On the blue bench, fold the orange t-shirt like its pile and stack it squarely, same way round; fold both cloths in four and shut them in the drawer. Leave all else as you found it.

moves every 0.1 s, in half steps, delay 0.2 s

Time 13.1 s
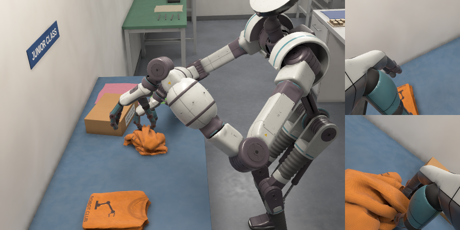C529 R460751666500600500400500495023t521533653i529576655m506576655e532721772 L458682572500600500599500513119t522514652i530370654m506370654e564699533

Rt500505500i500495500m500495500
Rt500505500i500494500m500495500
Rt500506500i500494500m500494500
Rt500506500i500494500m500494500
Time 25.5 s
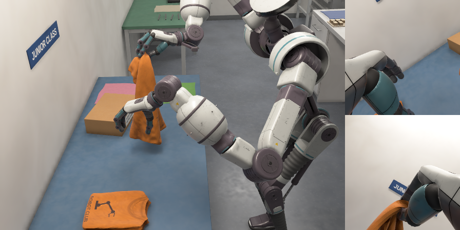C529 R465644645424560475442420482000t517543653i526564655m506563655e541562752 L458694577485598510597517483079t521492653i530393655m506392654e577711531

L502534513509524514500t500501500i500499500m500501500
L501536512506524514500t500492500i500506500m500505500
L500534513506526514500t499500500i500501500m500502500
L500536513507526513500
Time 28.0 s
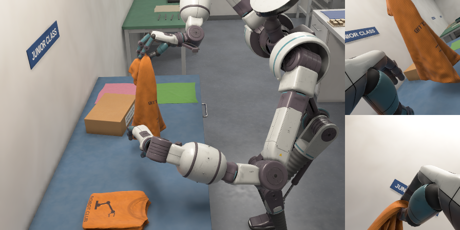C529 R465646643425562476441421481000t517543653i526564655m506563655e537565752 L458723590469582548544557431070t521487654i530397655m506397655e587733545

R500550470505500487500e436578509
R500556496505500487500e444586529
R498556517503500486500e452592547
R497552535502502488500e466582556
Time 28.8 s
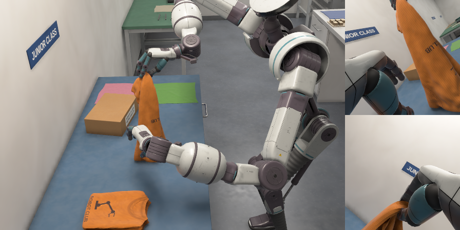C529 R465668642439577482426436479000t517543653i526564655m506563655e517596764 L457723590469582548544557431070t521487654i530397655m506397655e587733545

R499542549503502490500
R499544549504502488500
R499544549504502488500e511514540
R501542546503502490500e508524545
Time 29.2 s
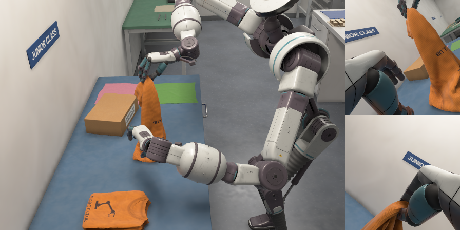C529 R465676650443580484423441478000t517543654i526564655m506563655e518600770 L458723590469582548544557431070t521487654i530397655m506397655e587733545

R502542544503502490500e503550554
R501546546502502488500e505554550
R500548547502502488500e511534544
R501546546502502488500
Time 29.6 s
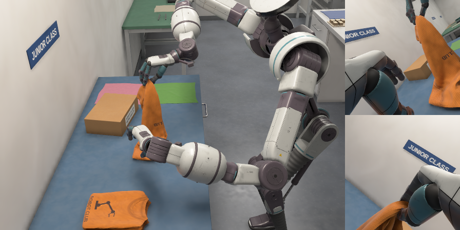C529 R466685660449585487418447478000t517543654i526563655m506563655e520606780 L458723590469582548544557431070t521487654i530397655m506397655e587733545

R504544543503502490500
R506544544503502490500e513548548
R503544545504502488500e515556553
R502546548502502488500e519538542
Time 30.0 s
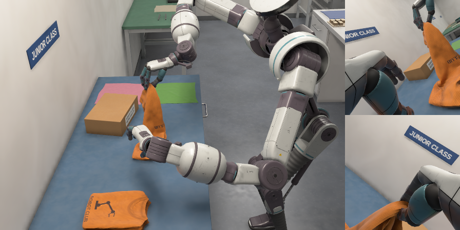C529 R466695670456589489414455478000t517543654i526563655m506563655e522613788 L458723590469582548544557431070t521487654i530397655m506397655e587733545

R502542547501502489500e521526538
R505544546503502490500e521546545
R505542546503502490500e523548546
R504548548502502488500
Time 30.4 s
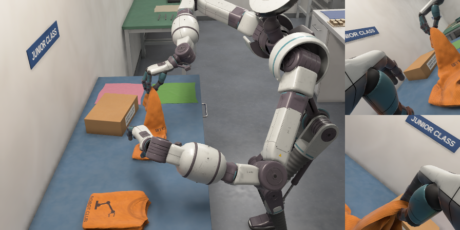C529 R468705680463593491410462479000t517543654i526563655m506563655e526622798 L458724590469582548544557431070t521487654i530397655m506397655e587734545

R502542547501502489500
R503546545504502488500e524540535
R503544545503502490500e525546534
R502546547501502489500
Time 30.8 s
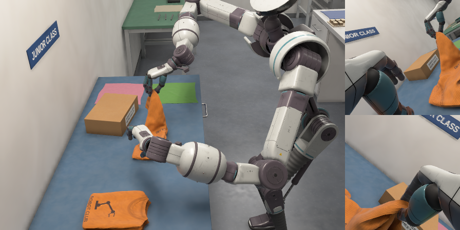C529 R469716691471596494407470479000t517543654i526563655m506563655e532632808 L458723590469582548544557431070t521487654i530397655m506397655e587733545

R502544547500504491500
R503544545502504492500
R504548543502504492500e527542530
R502546544501504494500
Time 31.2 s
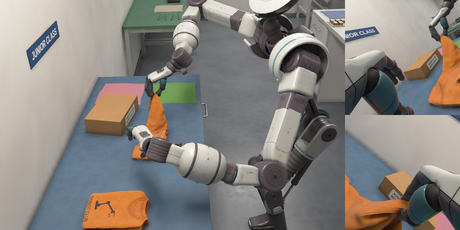C529 R470724700477597495405477481000t517543654i526563655m506563655e536637813 L457723590469582548544557431070t521487654i530397655m506397655e587734545

R502548547501504494500
R502550547502504492500
R501544546502504492500
R502544544500504491500
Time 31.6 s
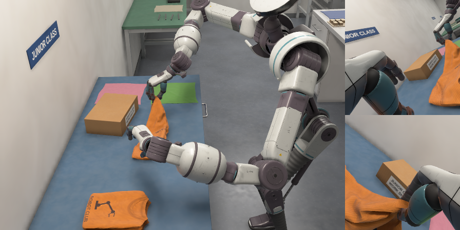C529 R471736710483598497403483484000t517543654i526563655m506563655e543645819 L458723590469582548544557431070t521487654i530397655m506397655e587733545

R503546542501504494500e525532520
R502542539501504494500e525534520
R501538537501504494500e519520515
R499526527500502496500
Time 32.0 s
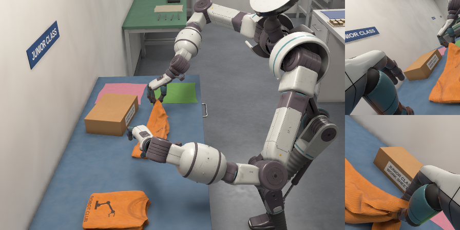C529 R472745720488599499402488486000t517543654i526563655m506563655e548651823 L458723590469582548544557431070t521487654i530397655m506397655e587733545

R502518517
R502510510501502498500
hold
hold
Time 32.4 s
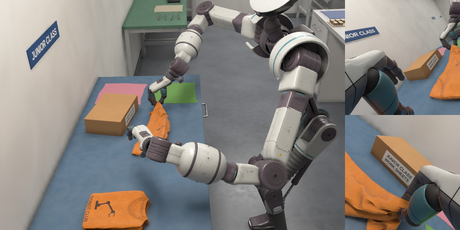C529 R472751725491600499401491487000t517543654i526563655m506563655e550652825 L458723590469582548544557431070t521487654i530397655m506397655e587733545

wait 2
Rt507529489i503482492m501491495
Rt506515495i503494498m500503499
Rt504491499i503521502m500522500
Rt503476500i502532500m500534499
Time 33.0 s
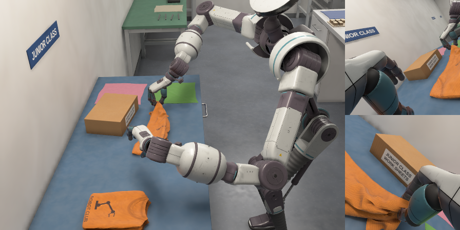C529 R472751725491600499401491488000t518543654i527563655m506563655e550652825 L458723590469582548544557431070t521487654i530397655m506397655e587733545

Rt502472500i501530499m501532500
Ri500516498m500518499
Rt500493500i500508499m500505500
hold
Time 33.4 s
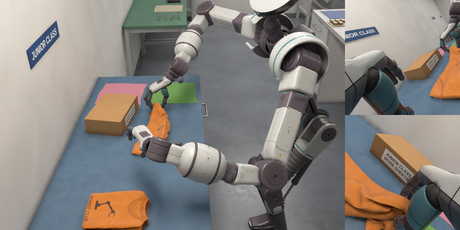C529 R472751725491600499401491488054t521521653i530593655m506597655e550652825 L458723590469582548544557431070t521487654i530397655m506397655e587733545

hold
hold
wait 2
R499488502
R500472504
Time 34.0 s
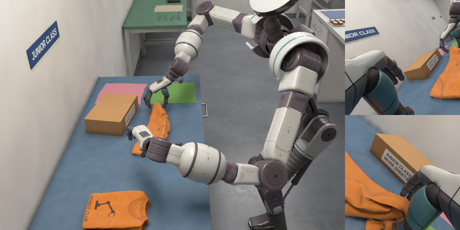C529 R472751725491600499401491488060t521518653i530598654m506598655e550652825 L458723590469582548544557431070t521487654i530397655m506397655e587733545

R498452508
R500438509
R500430504500498504500e524476515
R501432503499498506500e523480512
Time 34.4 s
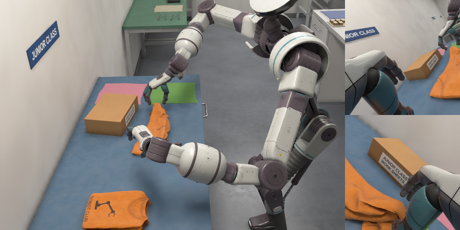C529 R472743726491600499401491488060t521518653i530598654m506598655e552650826 L458723590469582548544557431070t521487654i530397655m506397655e587733545

R498434499499500511500e519484510
R496434498499500511500
R494434499499500511500
R492434498498500512500
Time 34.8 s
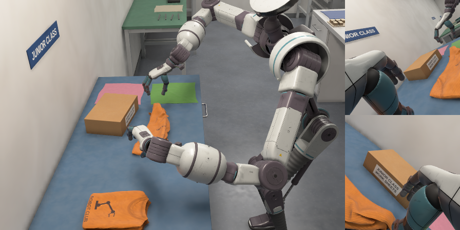C529 R471729726485599498402485488060t521518653i530598654m506598655e557646829 L458724590469582548544557431070t521487654i530397655m506397655e587733545

R492442498499500511500
R492448498500500509500
R493460496499500506500
R495474497499500506500
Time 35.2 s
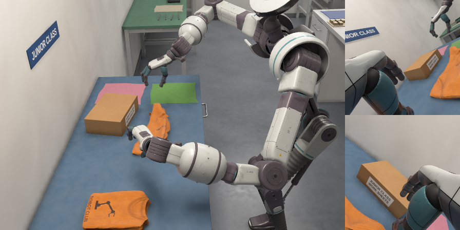C529 R469716726477597498403477488060t521518653i530598654m506598655e561645831 L458723590469582548544557431070t521487654i530397655m506397655e587733545

R496488498
hold
hold
hold
